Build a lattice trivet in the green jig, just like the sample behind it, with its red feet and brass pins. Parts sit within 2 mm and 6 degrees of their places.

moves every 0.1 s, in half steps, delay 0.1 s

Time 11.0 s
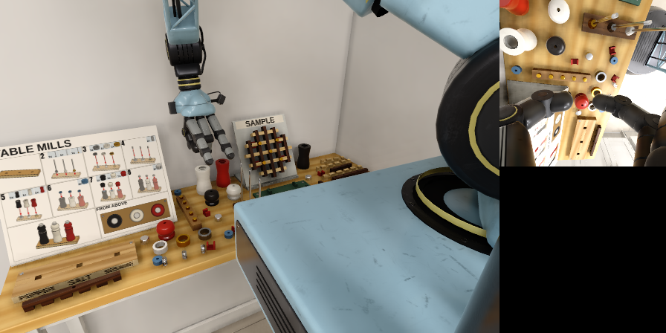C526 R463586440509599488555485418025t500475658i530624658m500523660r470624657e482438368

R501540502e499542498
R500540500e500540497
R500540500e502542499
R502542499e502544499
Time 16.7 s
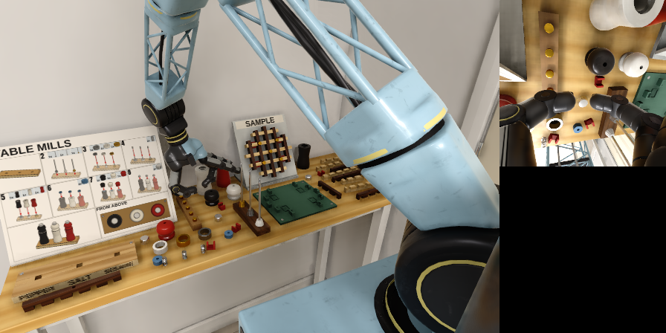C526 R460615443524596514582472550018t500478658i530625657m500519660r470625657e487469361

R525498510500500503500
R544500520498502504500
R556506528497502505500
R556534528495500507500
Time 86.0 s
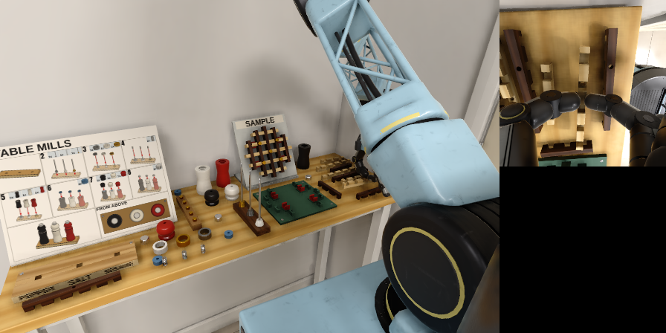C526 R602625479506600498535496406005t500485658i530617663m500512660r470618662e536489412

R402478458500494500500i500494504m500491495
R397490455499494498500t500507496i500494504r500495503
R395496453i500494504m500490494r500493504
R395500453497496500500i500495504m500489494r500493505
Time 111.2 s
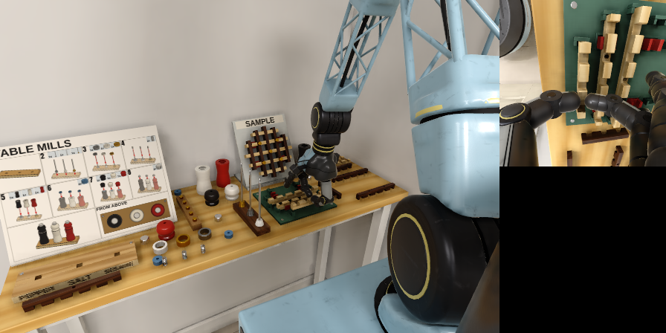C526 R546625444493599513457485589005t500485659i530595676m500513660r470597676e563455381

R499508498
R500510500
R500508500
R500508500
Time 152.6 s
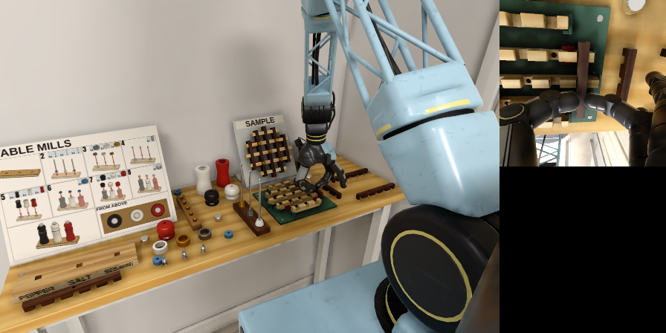C526 R553627462509599505589490544004t500484658i530595676m500512661r470595676e533466391

R500510500
R500508500
hold
R500500500
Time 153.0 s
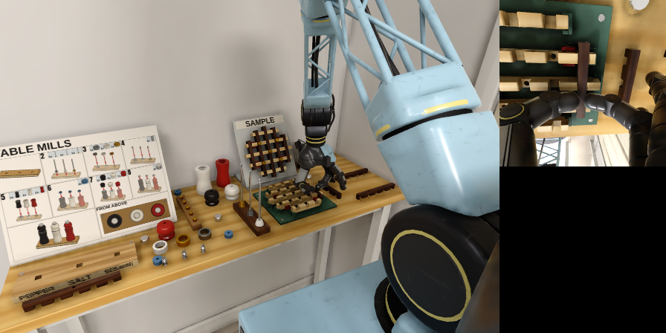C526 R553629462509599505589490544004t500484658i530595676m500512661r470595676e533467392

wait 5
Rt500508495m500489494
R502500499t500502499m500497499
Rt500499500m500501500
hold
Rt500498500m500502500
hold
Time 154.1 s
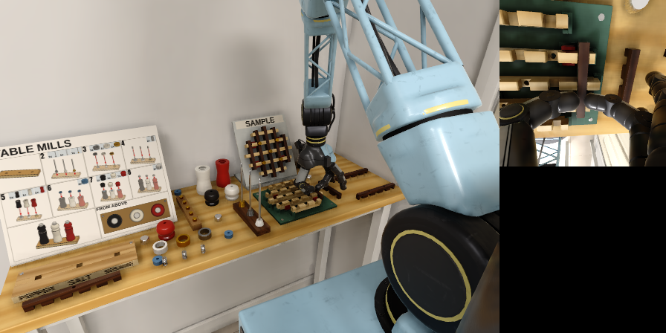C526 R553629462509599505589490544007t500483658i530595676m500513661r470595676e533467392

Rt500496500m500504500
Rt500497500i500510495m500504500r500510495
Rt500499500i500517491r500519489
Ri500523486r500520488
Ri500516489r500519487
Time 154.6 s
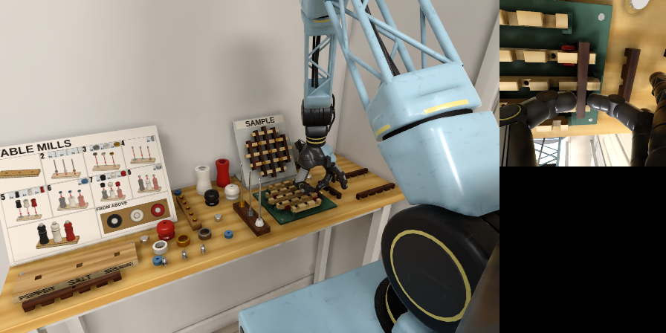C526 R553629462509599505589490544013t500480658i530603673m500516661r470603672e533467392

Ri500511491r500513490
Ri500508493r500509493
hold
Rm500500499
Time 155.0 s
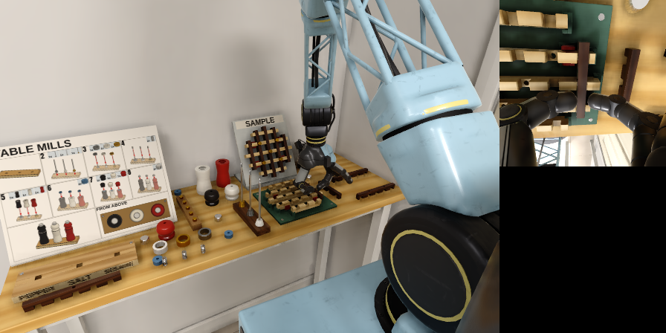C526 R553629462509599505589490544013t500481658i530620660m500517661r470622659e533467392

R500496500r500501499
R501486502i500501499
R509478508500496500500
R525478523500480500500
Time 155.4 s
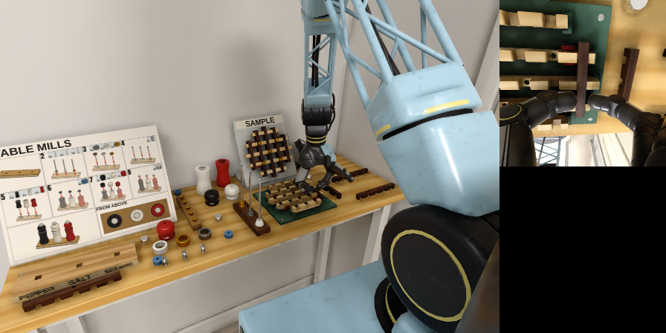C526 R553628462509599505589490544013t500481658i530624657m500517660r470624657e533466391

R541486538500462500500
R551494546500448500500
R551496546498440501500
R551498546500436500500
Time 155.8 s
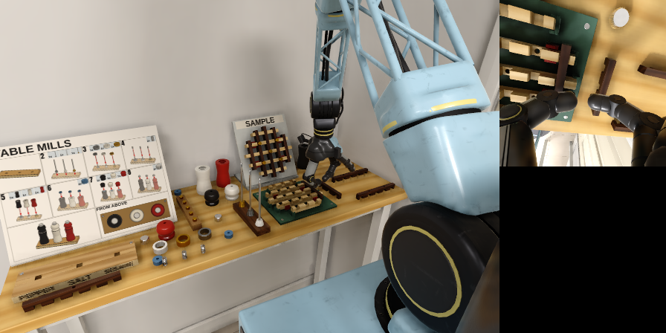C526 R562624471507599507572490569013t500481658i530624657m500517660r470625657e546466394

R551498546500436500500
R549500544500436500500
R549500544500436500500
R551500543500436500500
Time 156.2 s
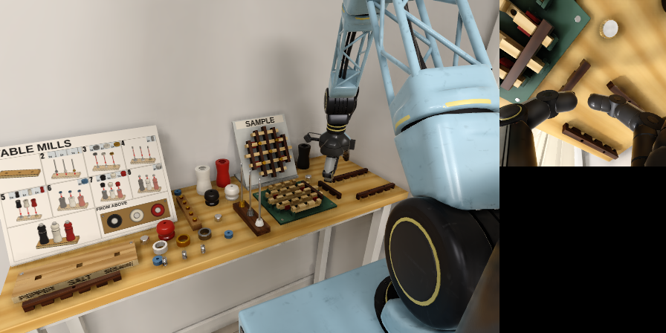C526 R572624480503600509532491594013t500481658i530624657m500517660r470625657e562469399

R551498546501436502500
R549500544501436502500
R551502546500438500500
R548506543500442500500
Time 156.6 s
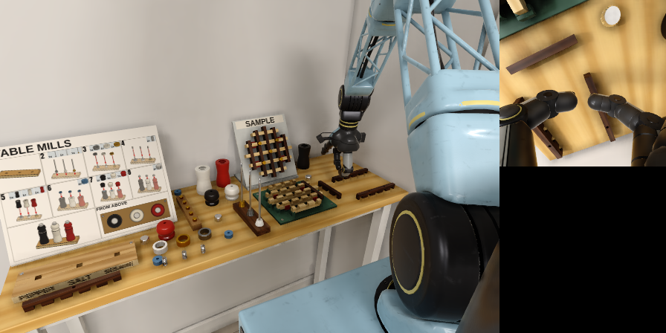C526 R583624490499600509485491598013t500481658i530624657m500517660r470625657e579475402

R543510540500452500500
R531518526500472500500
R516520515
R504514505503498500500
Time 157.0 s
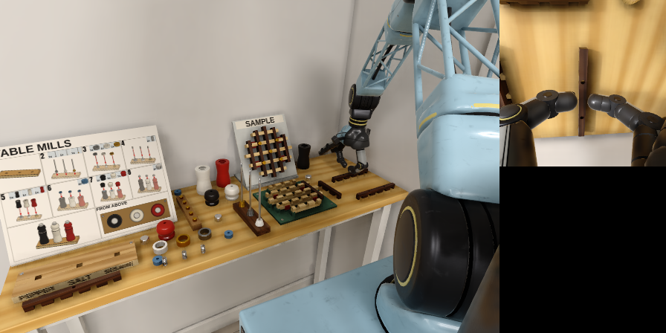C526 R591627497496600507457492590013t500481658i530624657m500517660r470625657e587482406

hold
hold
hold
R500500500
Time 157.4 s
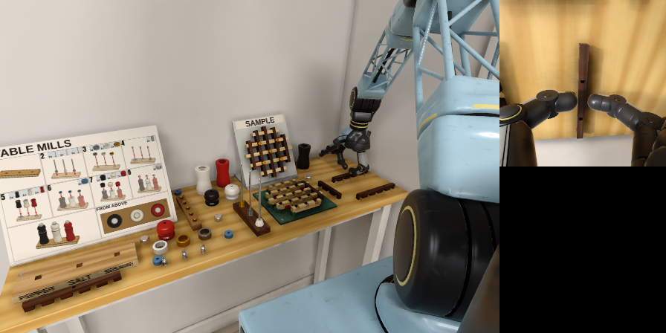C526 R591628498496600508456491590013t500481658i530624657m500517660r470625657e588482406

hold
R500504500
R498514501
R498520501
R498522501
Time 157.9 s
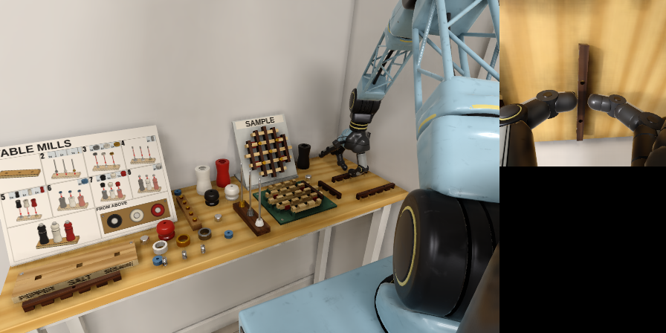C526 R591631498496600508457491590013t500481658i530624657m500517660r470625657e588483407

R500516500
hold
hold
hold
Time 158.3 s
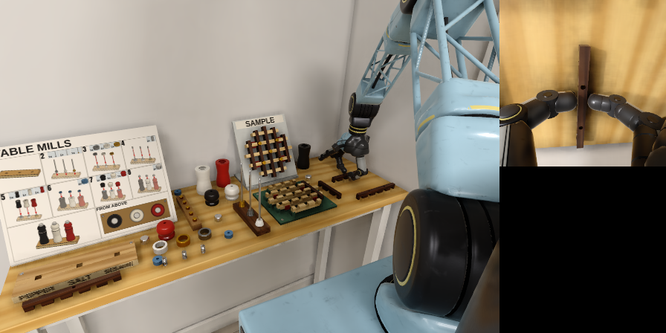C526 R591633498496600508457491590013t500481658i530624657m500517660r470625657e588485408

Rt500504499m500496500
Rt500505499m500495500
Rt500505500
Rt500504500m500495500
Rt500501499i500499501m500496498r500499501
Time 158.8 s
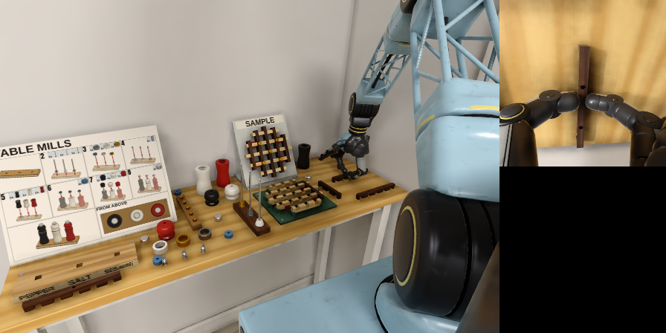C526 R591633498496600508457491590006t500484658i530624657m500514661r470625657e588484408

Rt500501498i500496504m500495497r500496504
Rt500503498i500494505m500494497r500495505
Ri500493506r500493506
R499500498i500497503r500496503
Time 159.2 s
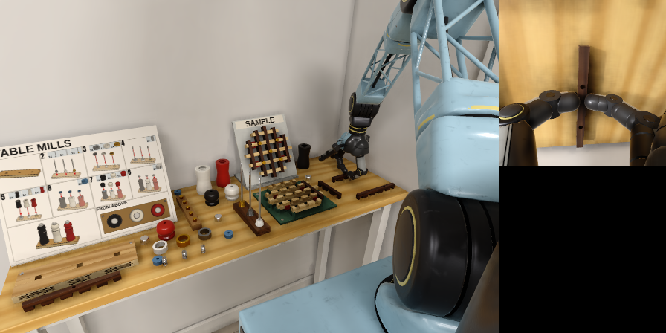C526 R591633498496600508457491590005t500484658i530620661m500513660r470621660e588484408

Ri500496503r500499501
R499492498r500498501
R499480498500502500500i500498501r500497502
R488464492500512500500i500498501m500494497r500498501
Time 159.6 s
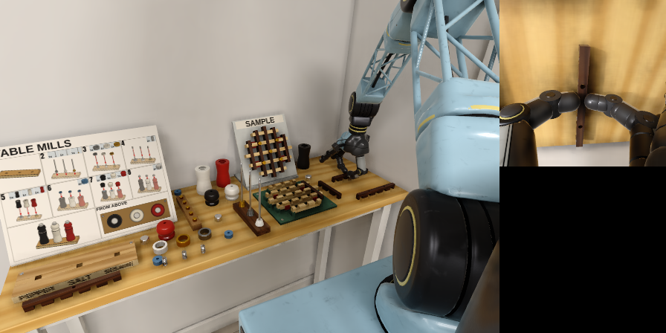C526 R591631498496600508457491590005t500484658i530615665m500512660r470616664e588483407

R470450481500528500500t500504498i500497502m500493497r500496503
R451452471500546500500t500505497i500496503m500493496r500496503
R439464463500558500500i500495503m500492496r500494504
R433480460498564501500
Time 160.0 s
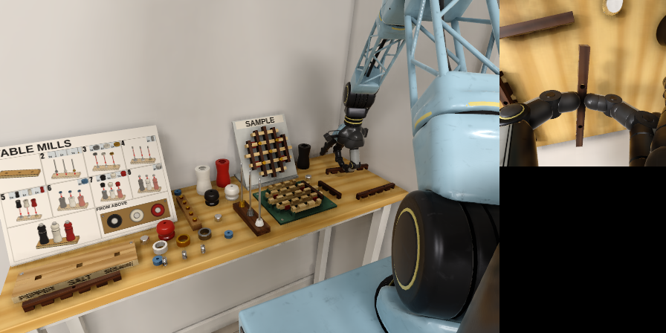C526 R582622492499600510486490599005t500484658i530612667m500512660r470612667e576473401

R431488457498566501500t500506497i500496503m500490495r500495503
R431494457499566498500t500507496i500496503m500490494r500496503
R429498456499564498500i500495503m500489494r500495503
R428500457500564500500t500508495m500488493r500495503
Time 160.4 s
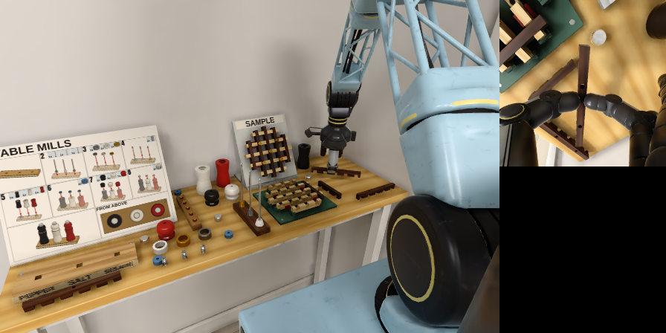C526 R569620484503600509529491595005t500484658i530608670m500512660r470608670e562469398

R431500457500566500500i500496502m500487493
R429500458499566498500t500509495i500496502m500487492r500496502
R428498457497564500500i500495502m500486492r500495502
R431500457498560501500t500510494i500495503m500485491r500495503
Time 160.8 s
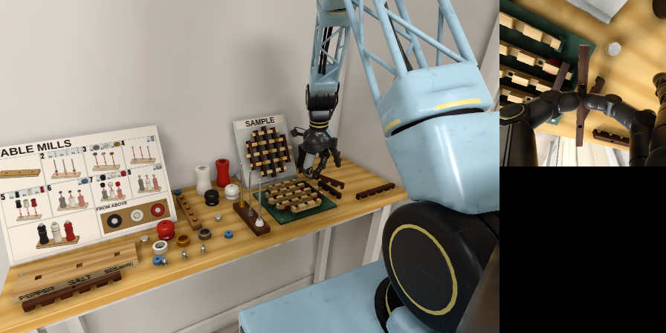C526 R552620473507600506574491566005t500484658i530601673m500512660r470602673e538465392

R433502460500552500500i500496502r500495502
R447510469499536498500i500496502r500496502
R467516481499518498500
R486516491
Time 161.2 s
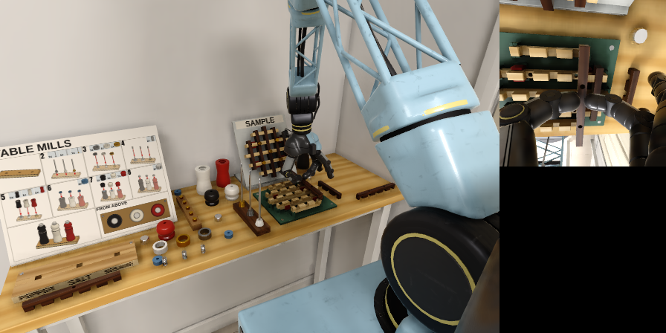C526 R542621467509600504589490544005t500484658i530597675m500512660r470597675e528465388

hold
Ri500498501r500498501
hold
hold
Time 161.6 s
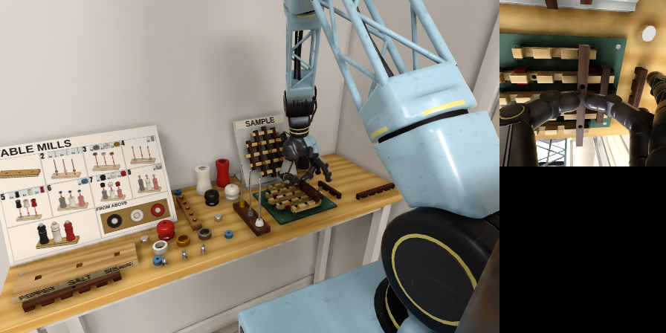C526 R541623466509600504590490543005t500484658i530596676m500512660r470595676e526466389

R503500500498498501500
R503502500497498503500
R504506502497498503500
R501508502
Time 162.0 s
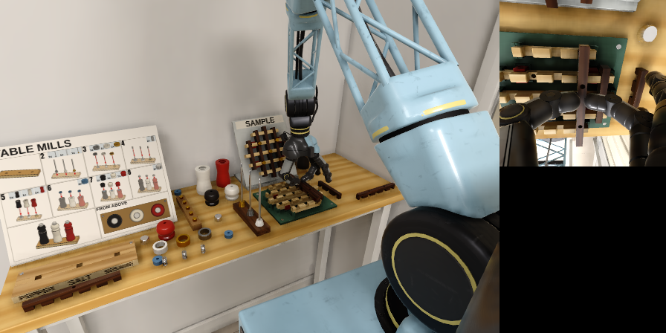C526 R541623466508600502589492544005t500484658i530595676m500512660r470595676e528467390

R500508500
R500508500
R500508500
R500510500
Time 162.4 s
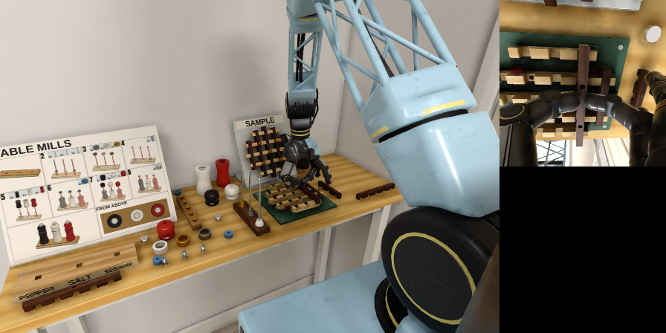C526 R541625466508600502589492544005t500484658i530595676m500512660r470595676e528467391

R500510500
R500508500
R500508500
R500498500
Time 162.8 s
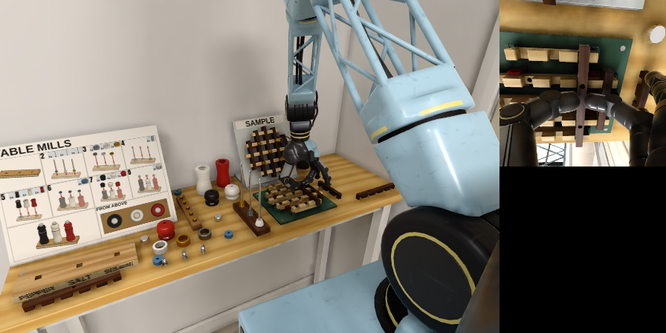C526 R541627466508600502589492544005t500484658i530595676m500512660r470595676e528468392

hold
hold
hold
hold
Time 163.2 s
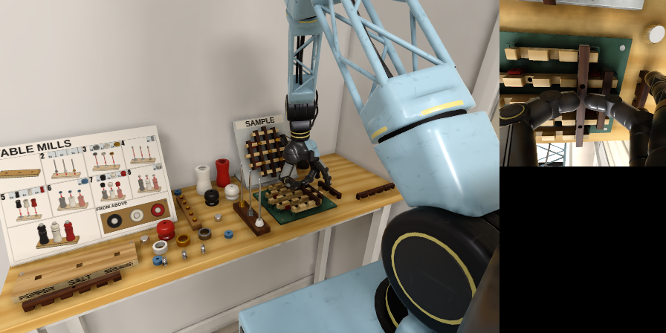C526 R541627466508600502589492544005t500484658i530595676m500512660r470595676e528468392

hold
hold
R500500497
R500500494501502502500
R502500496
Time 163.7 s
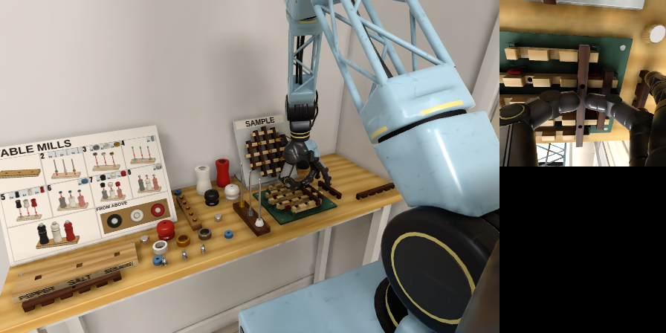C526 R541627466507600503590492544005t500484658i530595676m500512660r470595676e528468391

R504502499498500501500
R503504500
R501502502
R500500503
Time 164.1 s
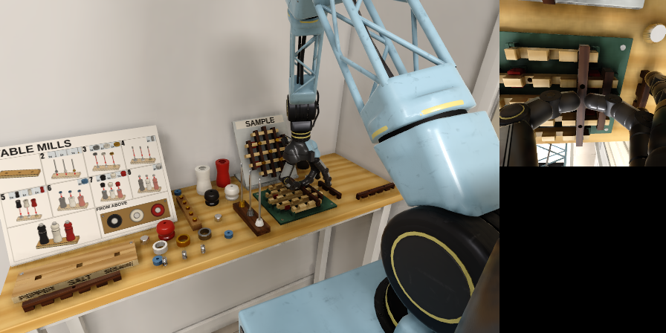C526 R541627466507600502590493544005t500484658i530595676m500512660r470595676e528468392

R500500503
R498502501
R497502500
R497500497
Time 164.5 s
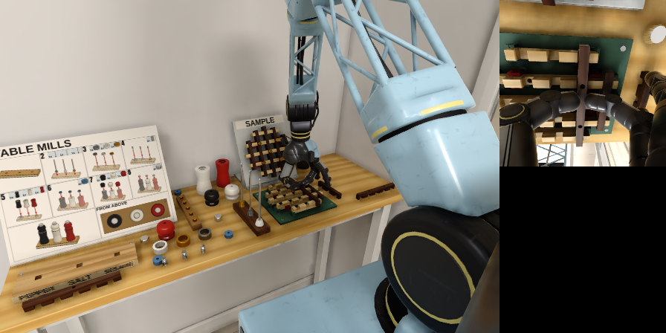C526 R541627467507600502590493544005t500484658i530595676m500512660r470595676e528468392

R499500496
R502500496
R502502499
R503502500
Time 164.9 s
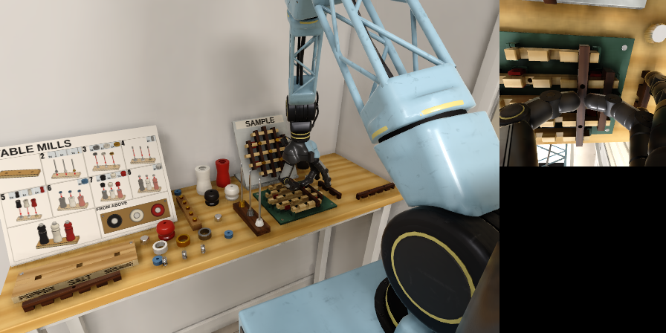C526 R541627466507600502590493544005t500484658i530595676m500512660r470595676e528468392

hold
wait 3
R500502500
R500504500
R500506500
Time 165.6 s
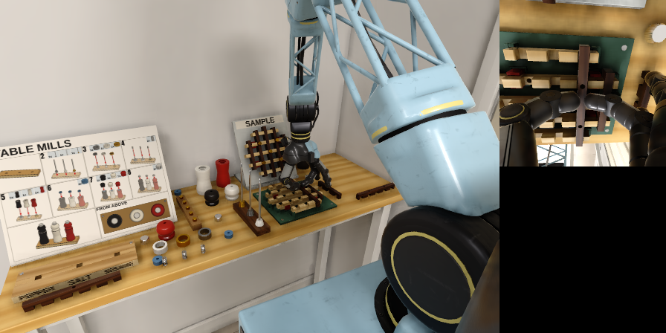C526 R541628466507600502590493544005t500484658i530595676m500512660r470595676e528469392

R500504500
R500504500
hold
R500500500
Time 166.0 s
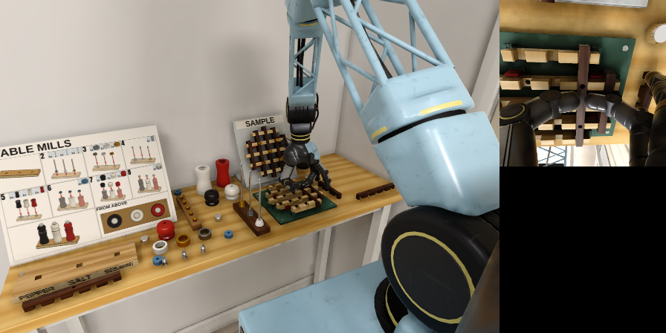C526 R541629466507600502590493544005t500484658i530595676m500512660r470595676e528469393

hold
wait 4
Rm500486492
Rt500504498m500493497
Rt500499500m500499500
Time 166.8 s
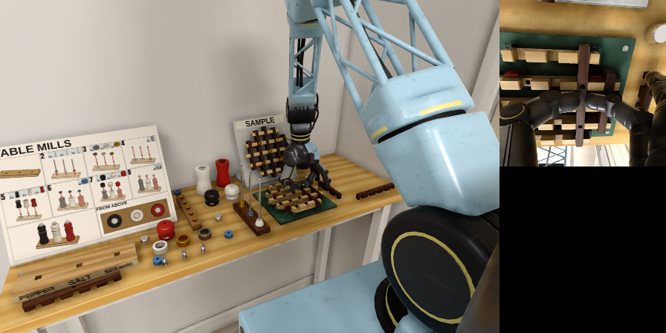C526 R541629466507600502590493544005t500484658i530595676m500512660r470595676e528469393

Rm500501500
Rt500499500
Rt500498500m500502500
Rt500497500m500503500
Rt500497500i500504498m500504500r500504498
Ri500515492r500516492
Ri500520489r500517491
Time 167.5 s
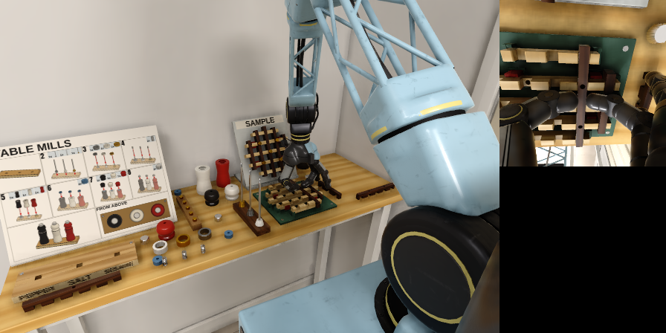C526 R541629466507600502590493544011t500481658i530596675m500515660r470596676e528469393

Rt500500499i500520488r500516490
Ri500516489r500514490
Ri500511492r500513490
Rr500510492
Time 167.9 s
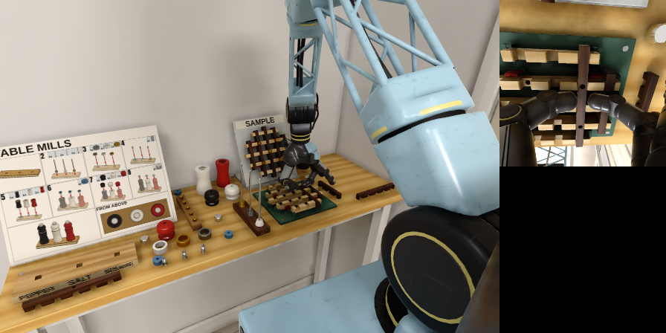C526 R541629466507600502590493544013t500481657i530620662m500517660r470617663e528469393

Rt500500501i500503497
Ri500502498
R500488500i500503497
R500472500r500501499
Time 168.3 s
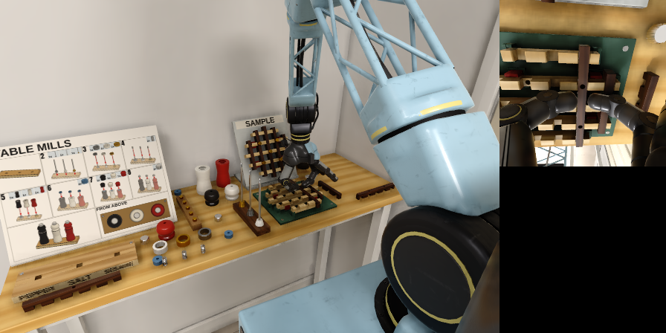C526 R541629466507600502590493544013t500481658i530622660m500517660r470624658e528469393

R496444495
R492420491
R483404480
R471400470
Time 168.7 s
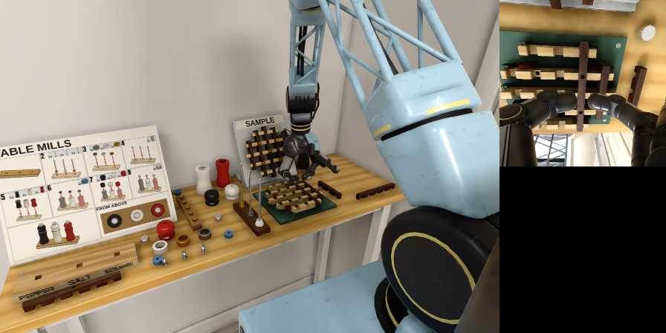C526 R540618465507600502590493544013t500481658i530622660m500517660r470625657e529463386

R455410454
R444422442
R434438433
R426452427
